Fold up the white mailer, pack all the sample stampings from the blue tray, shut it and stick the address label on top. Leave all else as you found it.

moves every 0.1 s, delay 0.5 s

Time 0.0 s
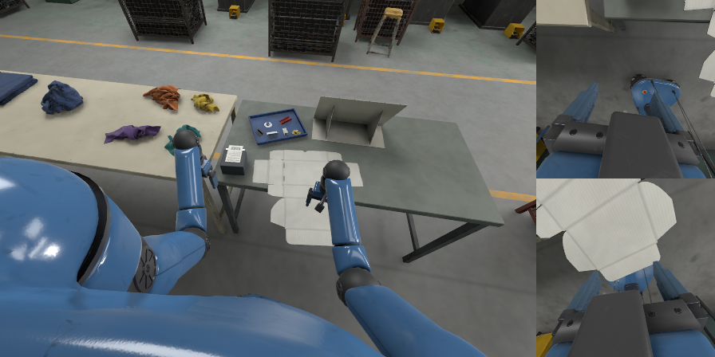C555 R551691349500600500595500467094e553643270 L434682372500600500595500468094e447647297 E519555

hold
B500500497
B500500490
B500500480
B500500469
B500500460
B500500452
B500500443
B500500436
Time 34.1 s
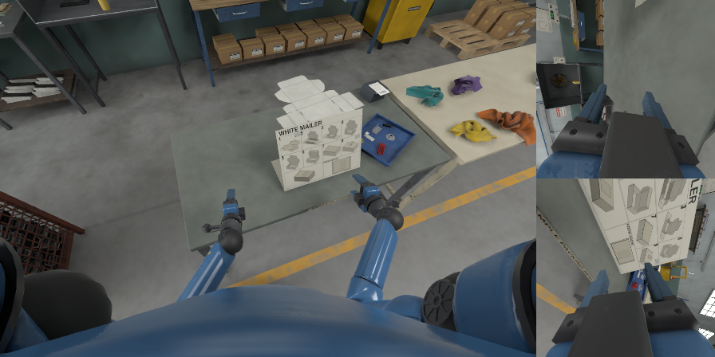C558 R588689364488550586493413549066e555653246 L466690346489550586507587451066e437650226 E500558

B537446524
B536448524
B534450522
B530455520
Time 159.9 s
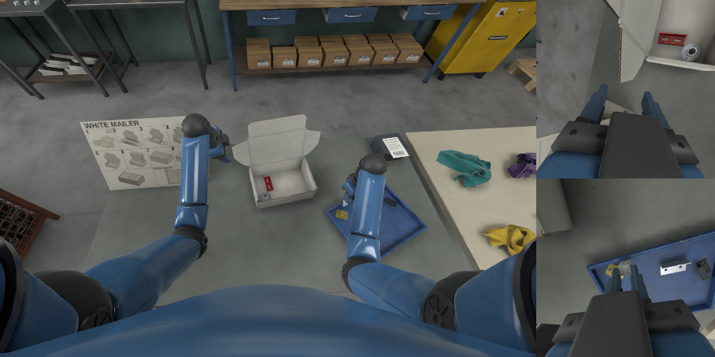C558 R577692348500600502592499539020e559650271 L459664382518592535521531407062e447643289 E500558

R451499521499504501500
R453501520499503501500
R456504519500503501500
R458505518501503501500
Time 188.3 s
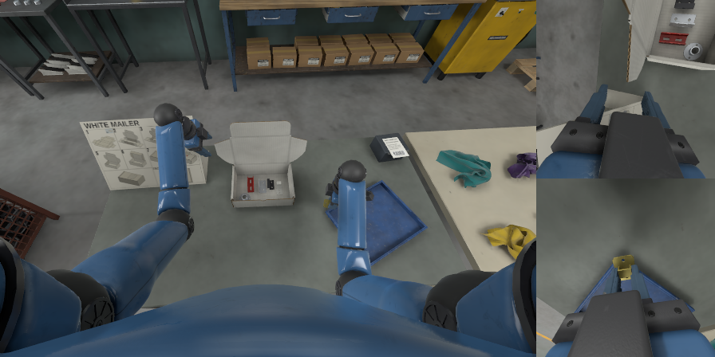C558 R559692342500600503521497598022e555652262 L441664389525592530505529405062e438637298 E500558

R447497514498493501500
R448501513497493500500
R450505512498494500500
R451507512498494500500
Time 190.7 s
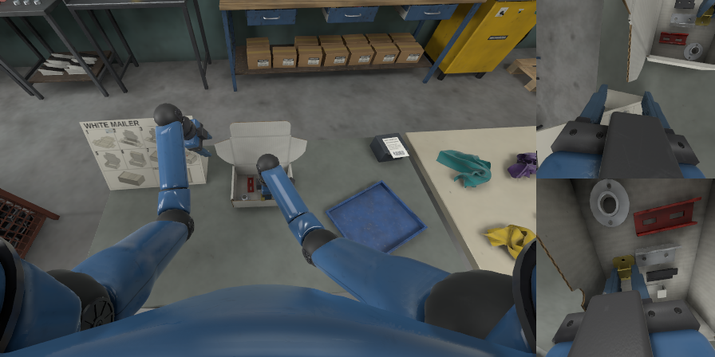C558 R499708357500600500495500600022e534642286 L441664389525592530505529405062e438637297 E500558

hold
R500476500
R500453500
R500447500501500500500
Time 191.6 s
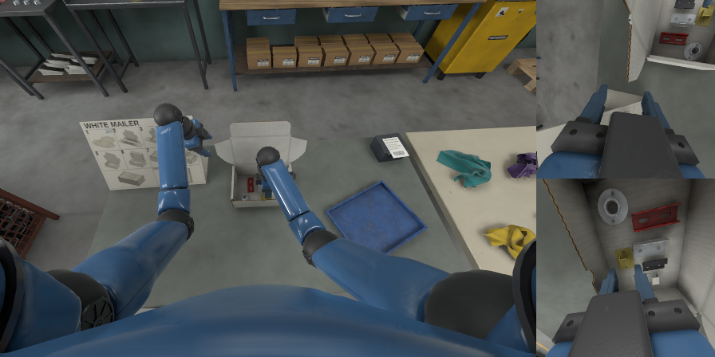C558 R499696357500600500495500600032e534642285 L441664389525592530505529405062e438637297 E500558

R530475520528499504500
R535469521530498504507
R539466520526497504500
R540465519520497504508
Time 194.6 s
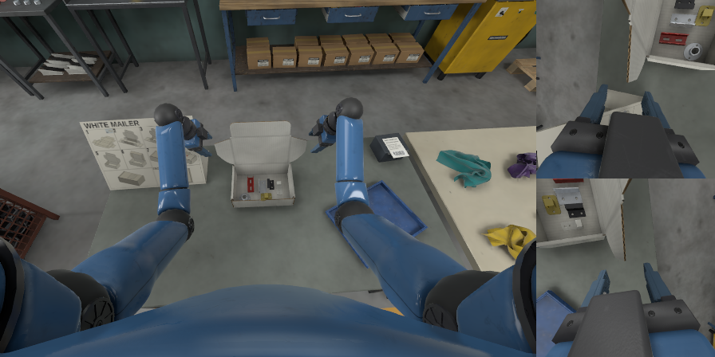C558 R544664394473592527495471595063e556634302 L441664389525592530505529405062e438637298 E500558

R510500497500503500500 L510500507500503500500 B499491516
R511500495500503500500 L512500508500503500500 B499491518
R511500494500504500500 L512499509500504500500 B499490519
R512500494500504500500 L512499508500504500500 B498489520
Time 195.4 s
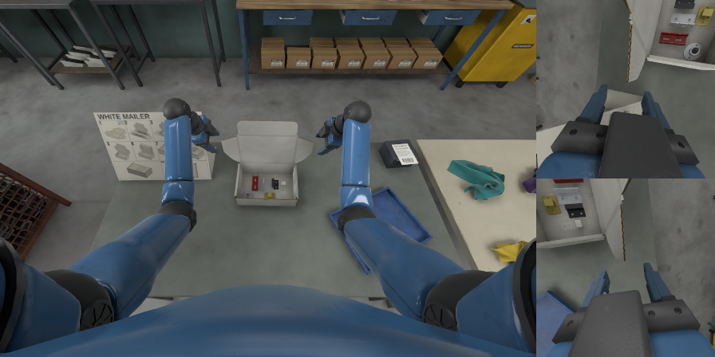C558 R551664391475592529502471596063e558636299 L448664395527592527497529404062e439634302 E500558

R513500493500504500500 L514500508500504500500 B499488523
R512500493500505500500 L515500509500504500500 B498488523
R512500492500505500500 L515499508500505500500 B498488523
R512499492500504500500 L515499506500504500500 B498488522
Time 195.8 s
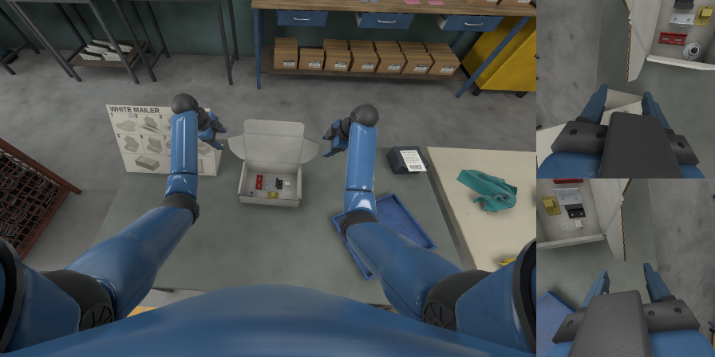C558 R556664389477592531509471595063e560638297 L454664399529592525491529405062e441630307 E500558

R512499492500504500500 L514499506500504500500 B499489520
R510500493500504500500 L513500506500504500500 B499490519
R509501494499503500500 L512499506500503500500 B499490517
R508500494499503500500 L510500504500503500500 B499491516
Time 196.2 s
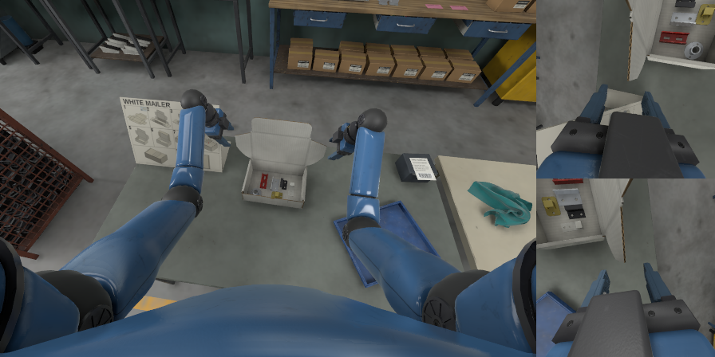C558 R562664385479592532516471594063e561639293 L460665402530592523484529406062e444627310 E500558

R507499494500503500500 L509499504501503500500 B499493514
R506499495 L508500503 B499494512
R504499496500502500500 L506499502500501499500 B499495509
R503500497 L504499501500502500500 B499496507
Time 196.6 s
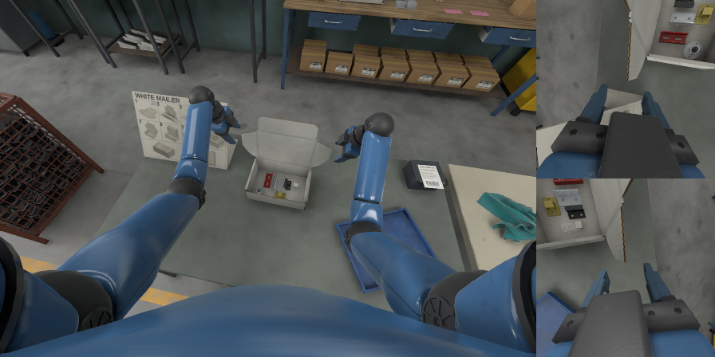C558 R566664382481592534521471593063e562641290 L466664405531593521478529407062e446623314 E500558

R502500498 L503499501 B499497505
R501500499
hold
L500500500
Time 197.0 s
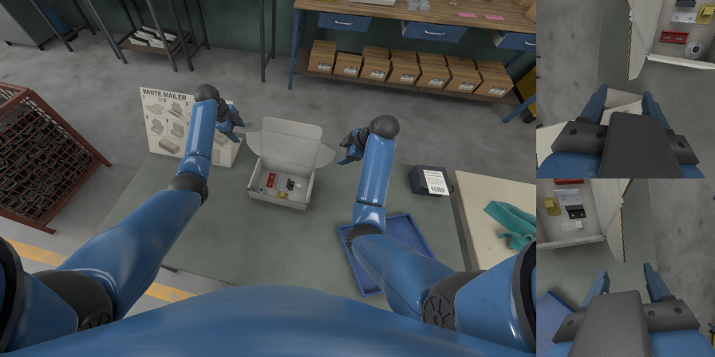C558 R570664380482592534525471592063e563642289 L470664407532592521475529408062e448621316 E500558

hold
R500499500
hold
hold
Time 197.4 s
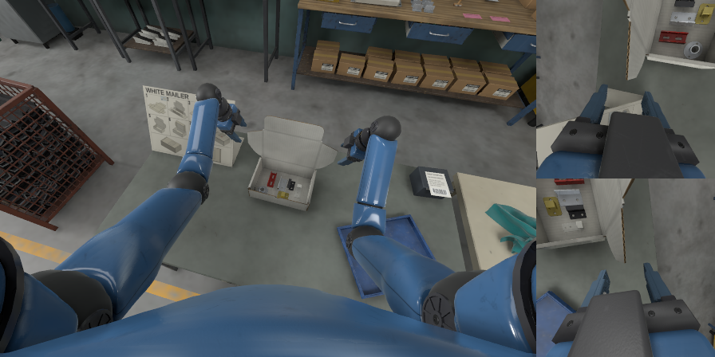C558 R570664379482592534526471592063e563642288 L471664407532592520474529408062e449620316 E500558

R488504501501500500500 L513504494501500500500
R476508503502501499500 L526508489
R471510503502501499500 L531509486502501499500
R473509502502501499480 L528508487502501499480
R482506497501500500500 L516506488
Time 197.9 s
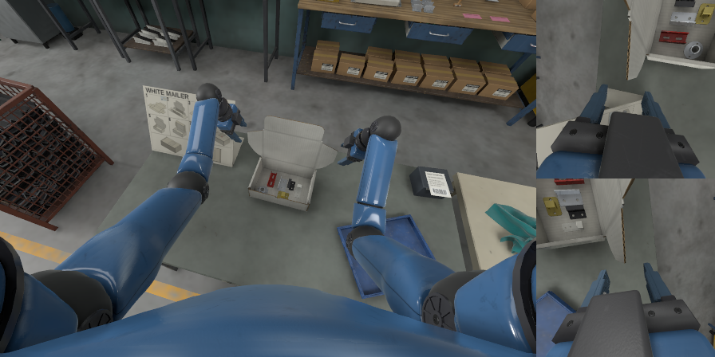C558 R571664379482592534526471592063e564642288 L472664407532592520474529408062e449620316 E500558

R492502492499500500460 L503502489499500500460
R497501489 L497501489
R497501489499500501460 L497502489499500500460
R496502488500500501460 L496503486500500500472
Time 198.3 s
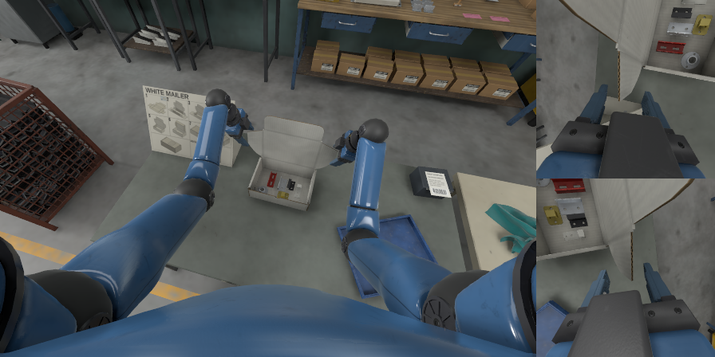C558 R564666380483592536526469591063e560644286 L479666404533592521474530408062e453624312 E500558

R496502487502500500463 L496503486501500500500
R498501491 L497502492
hold
L500500500
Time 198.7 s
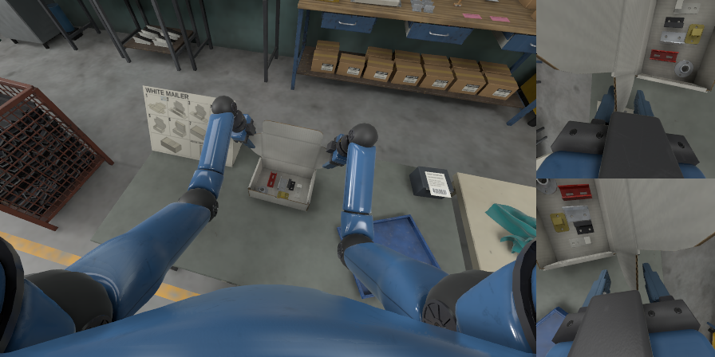C558 R557669378484592536527469591052e558645283 L484668399533592522473531409028e454628308 E500558

hold
R500500500500501500500 L500500500500499499500
R499500498501507502500 L500501497500492497500
R498501496501514504500 L500501495499486495500
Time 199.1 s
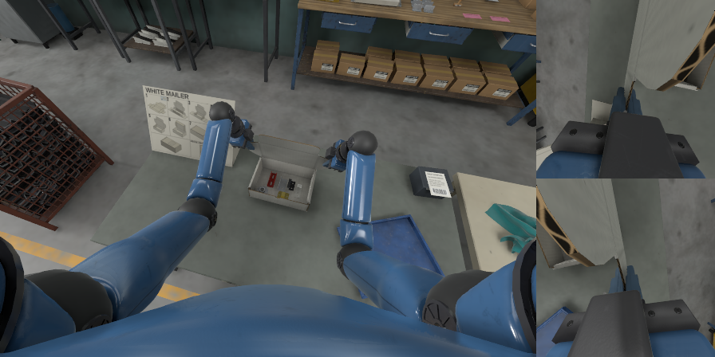C558 R556669373483591537527468591007e557647278 L483670394533592522473532409007e453632304 E500558

R497502495501518505500 L500502494499483495500
R497502495501518506500 L500502494498483494500
R497502495501518506500 L501502494498482494500
R497502496501518505500 L501502495498482494500
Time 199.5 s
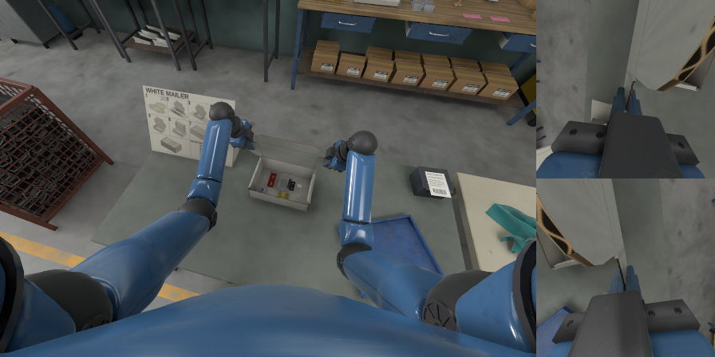C558 R556670373483591537527468591007e557647278 L483670394533592522474531409006e453632303 E500558

R496501496501518505500 L502502495498482495500
R496501497501518506500 L502502495498482495500
R495501498501518506500 L503502495498482495500
R495501498501518505500 L503501495498483495500
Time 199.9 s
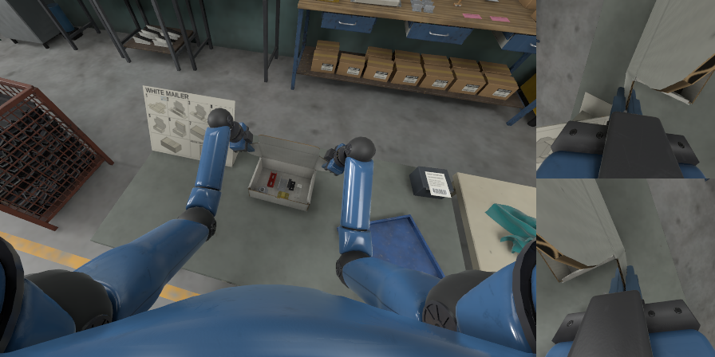C558 R555670371486590542550470581007e556649273 L483670392534590528499530405006e453637298 E500558

R495501498501518505500 L503501495498483495500
R495501497501518505500 L504501495498482495500
R494501497501518506500 L504501495498482494500
R494500498500518506500 L505501494498482495500
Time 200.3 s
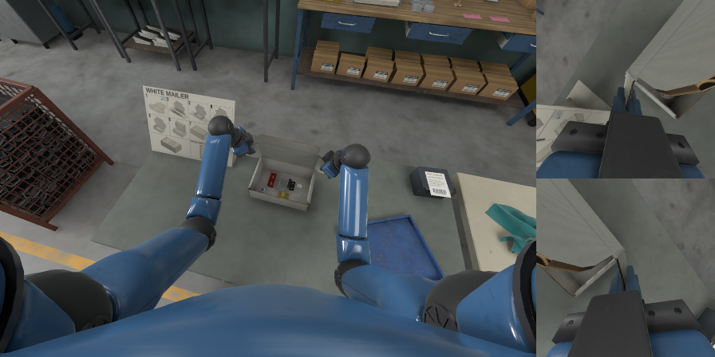C558 R553671369490588547573474564007e555651268 L483671389533588535528526407006e452640293 E500558

R494500499500518505500 L505501495498482495500
R493500499501518505500 L505501496498482494500
R493500499501518505500 L505501496498482495500
R493500499501517505500 L505501496498483495500
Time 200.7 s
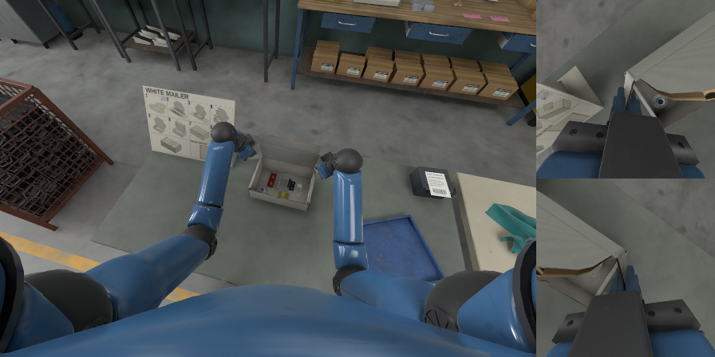C558 R551671368497587550589480541007e553651265 L484671387529587540553520418006e453643288 E500558

R493500499501517505500 L505501496499483495500
R493500499502517505500 L506501495499482495500
R493500499502517505500 L506501495499482494500
R493501499503517504500 L505501495500484494500
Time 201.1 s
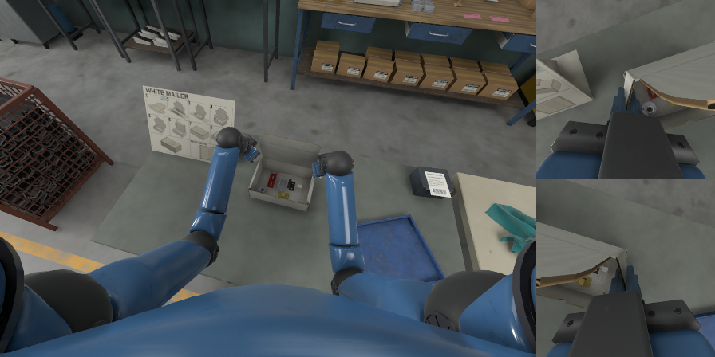C558 R549672368503586551598488515007e552652264 L486672385524586544575512435006e454644285 E500558

R494503497507513502500 L503504494505488495500
R495507493511508500500 L501507492509493494500
R495509490514503497500 L499510489513497494500
R496511488516500496500 L497511488516499495500
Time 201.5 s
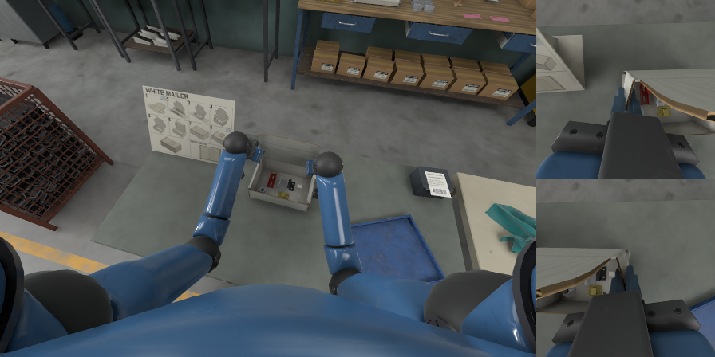C558 R546672367510585551599495488007e551652264 L488672384518585549591505458006e456645282 E500558

R497512489517499495500 L497513489517501496500
R498513491517499494500 L498514491518501496500
R498513493516499494500 L498514493517501496500
R498513493514499495500 L498514493516501496500
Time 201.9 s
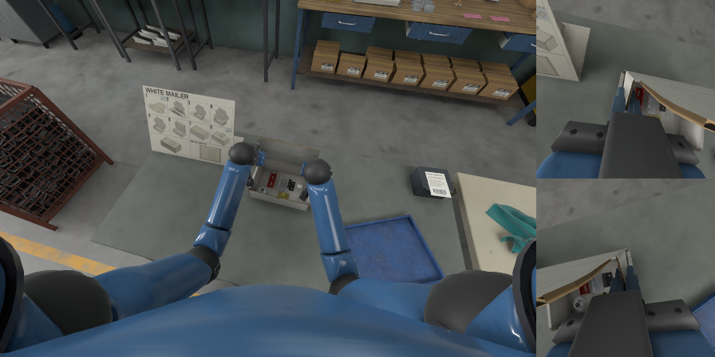C558 R544673366518580558595502468007e550652258 L489673381516580558597498476006e455648274 E500558

R498512494512499496500 L498513494514501497500
R499511495510499496500 L498512495512501498500
R499511496510499496500 L498512496510501498500
R498511496509499497500 L499511496510501498500
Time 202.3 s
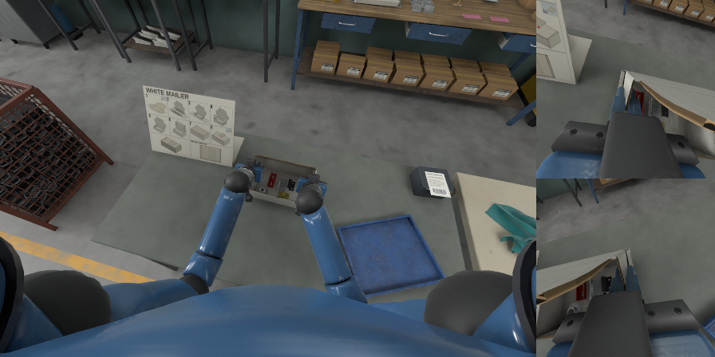C558 R542678362523560576595503469007e555653242 L488678377521561577597497476006e450653257 E500558

R499507497505500498500 L499508497
hold
hold
R500501500499500500525 L500502499499500500525
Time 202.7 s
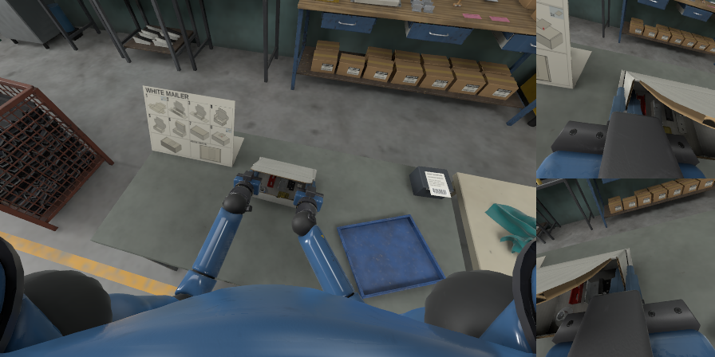C558 R542684359526541587596502471007e558653235 L487684375524541588597498474006e446653248 E500558

hold
hold
L500501500
hold
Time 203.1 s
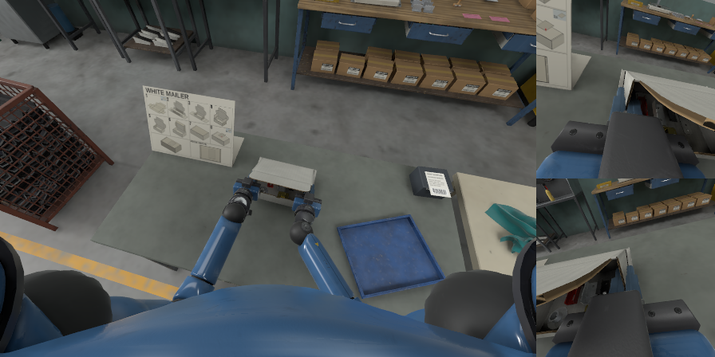C558 R541686358527531591596502471007e559652234 L487686374526532591596498473006e445653246 E500558

hold
R499498497 L499498497
R497492479 L492492480
R497486460 L482486464
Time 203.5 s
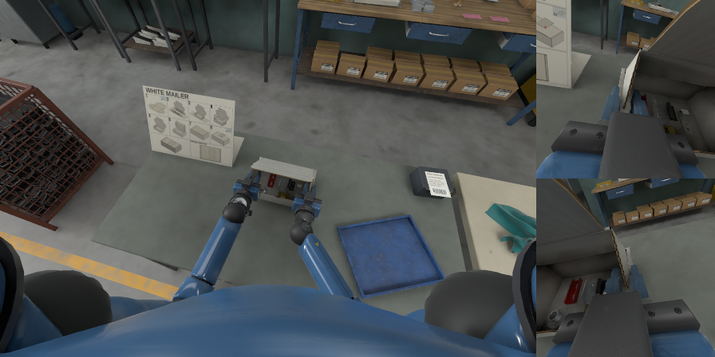C558 R541687358527532591596502471028e559652233 L487687373526532591596498473030e445653245 E500558

R508483455 L468484467
R522484460 L461483478500500501519
R520490475 L479475483498500501500
R509497492500500500511 L505466483494501502539
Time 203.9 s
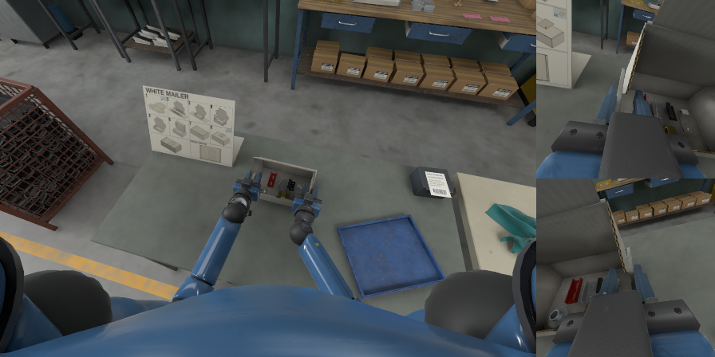C558 R541686356527532591596502471032e560652233 L486686372526533591596498473031e445653245 E500558

R506500505498496502500 L517464484493500503500
R509499510495491504500 L517466486493500503500
R510496510495489505522 L516468486494500502539
R509494508497490504500 L515472488495500501500
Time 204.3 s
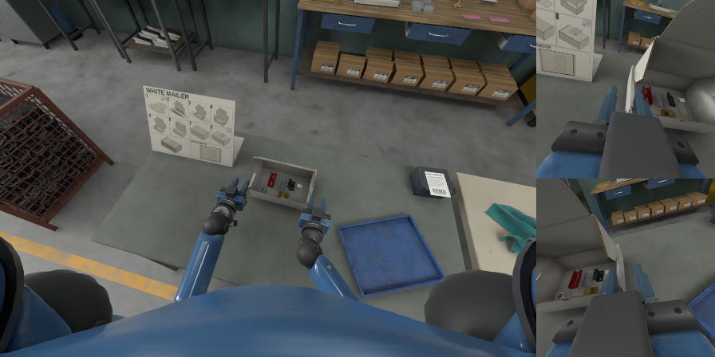C558 R546679339527532591596502471032e570648220 L473679360526534591596499473031e442652230 E500558

R508495507497492504500 L513477490496500501500
R508496507497493504500 L512480492496500501500
R508497508497492503511 L514481493496500501500
R508497509496491504500 L521482497496500502500
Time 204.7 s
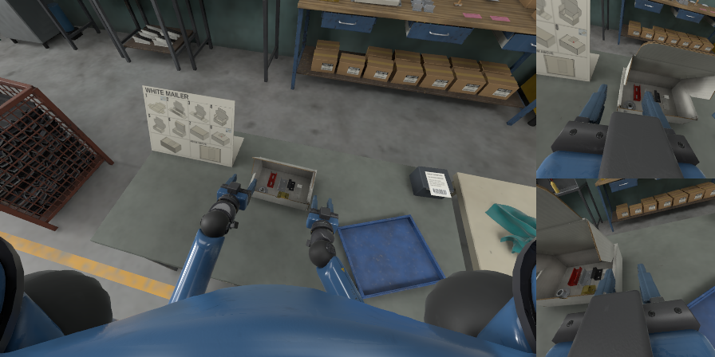C558 R550679340517538591598504480049e567646212 L480663351525544586596499472071e439651225 E500558

R508496509496490505500 L527484500496501502500
R508495509496489505510 L530485501496501501500
R511494511495487505500 L537482502496500501500
R512493513494485506500 L544479503495500502500
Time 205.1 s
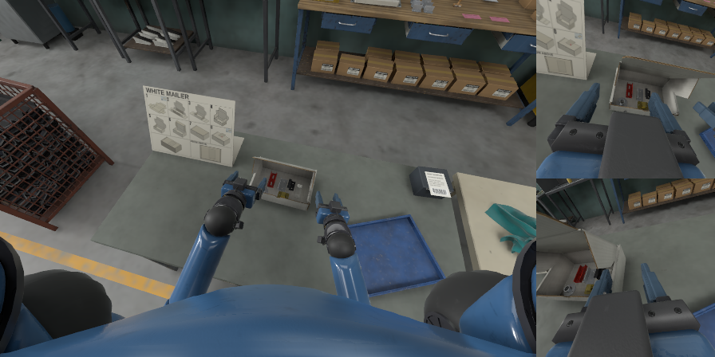C558 R554677344504542590599510491060e556646211 L485653347524550583596499473088e438652230 E500558

R507495516494484507500 L545479506494501502500
R500499520493484508500 L543482511494501501500
R495501521493484508500 L533491526495500501500
R493501521493484507504 L521501540496500501500
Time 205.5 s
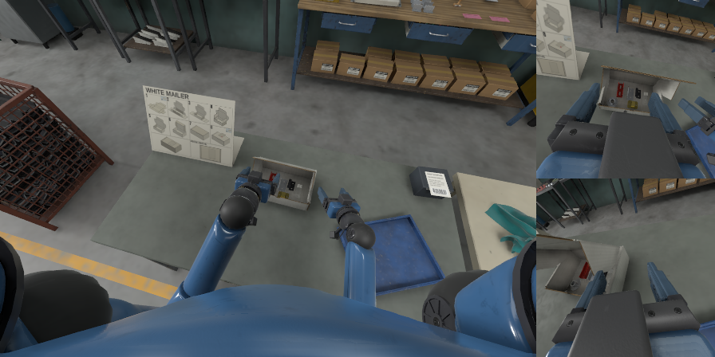C558 R558675348487548587598517506075e548648217 L497646347523555580596500472088e442653241 E500558

R492501521493484507500 L508514529495500501500
R492501521493485507500 L499525505493501502500
R492500520493484507500 L494529484492501502500
R493499520494484507497 L492529473492500502500
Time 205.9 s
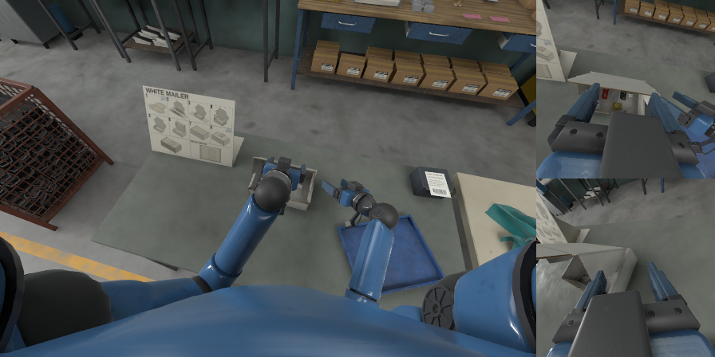C558 R559674355461552576592529527075e549653236 L516638351522562576596500472088e458652259 E500558

R494499520494485507500 L491530470490500503500
R493500520493485507500 L491533471488500504500
R489501520493485507500 L492535474488500504500
R482502520494487506500 L493536476487500504500
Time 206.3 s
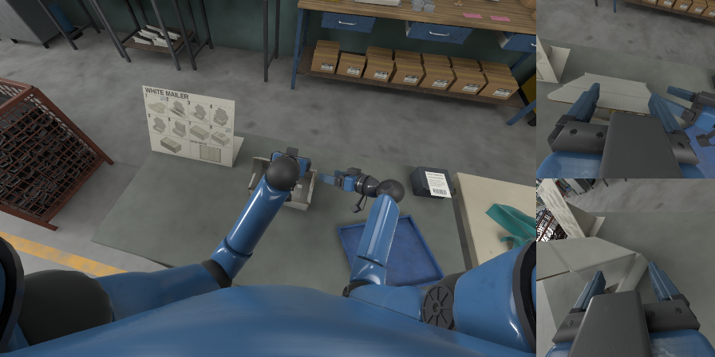C558 R557674363442554561581540542079e558653255 L520644359520568571596500472088e465649268 E500558

R469505519496490504500 L493537478486500504500
R457508518497493503500 L493538479486500504500
R460517512498496502500 L494539482486500504500
R470527505499498500500 L495540484486500504500
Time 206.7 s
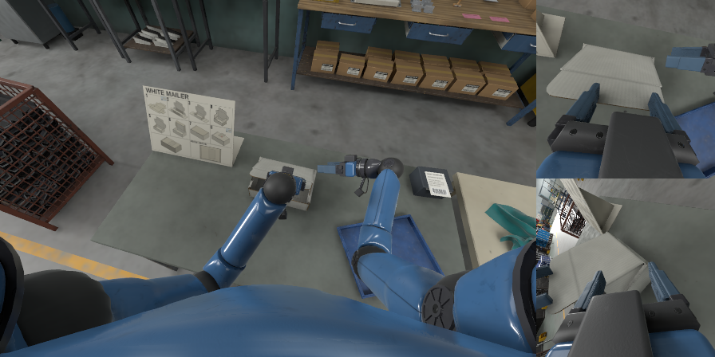C558 R553674374422551536562555556076e566647277 L516659347517580558596500472088e460651262 E500558

R483529499500499500500 L496539488488500504500
R493524497 L498538492491500503500
R499521497 L499536496494500502500
R500520497 L500533499
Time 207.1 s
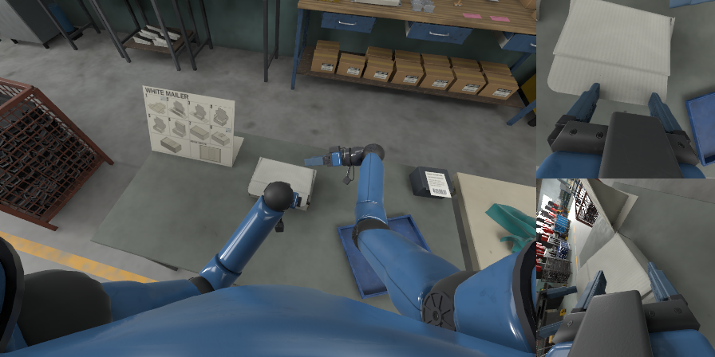C558 R538677382414547521549562561076e567640292 L513676337512591541596500472088e457652258 E500558

R500514498 L501529502499501500500
L502527505
L502521507
L502512508
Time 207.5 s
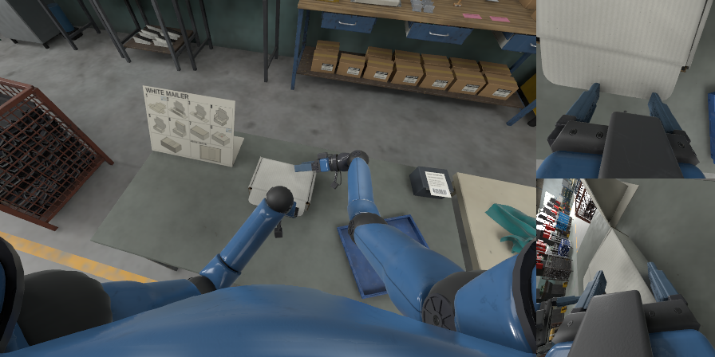C558 R532689382414546519548563562076e565638296 L512693333507596525596500472088e456652258 E500558

L502503507
hold
hold
R499495499 L502489507
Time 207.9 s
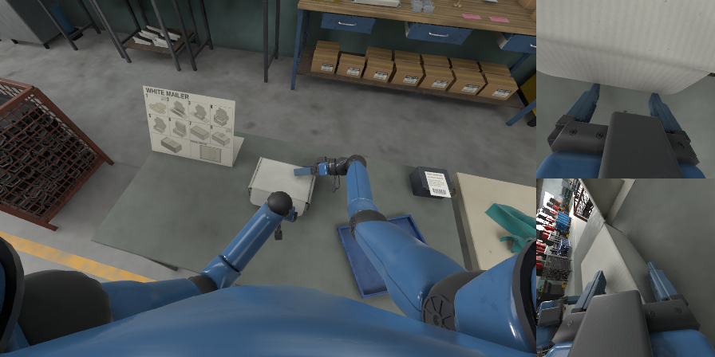C558 R532694381414547520548563561077e565636298 L512705334507597523596500472088e457652259 E500558

R499490499 L503479511
R499489498 L503473511500499500500
R499490497 L503473509499499500500
R499490497 L503473509499500501500
